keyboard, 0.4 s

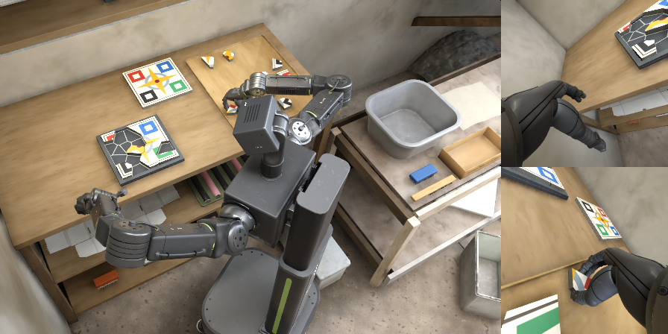R 12 1467 1371, 0 100 0, -88 0 48, 30, tips 13 16 105, 20 57 105, 5 60 105, -8 34 52, -17 33 47. L -415 1381 823, 0 100 1, 78 0 -63, 79, tips 13 7 104, 20 -85 106, 5 -85 105, -8 -34 55, -18 -33 50. Base. Camera 1492, 5 80 59, 100 -6 0

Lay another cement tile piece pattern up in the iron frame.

R> a12 r28 s6 q2 x15 thumb 1 3 -1 index -1 -2 0 middle 0 -1 0 ring 0 0 -3 little 0 1 -3 L> x1
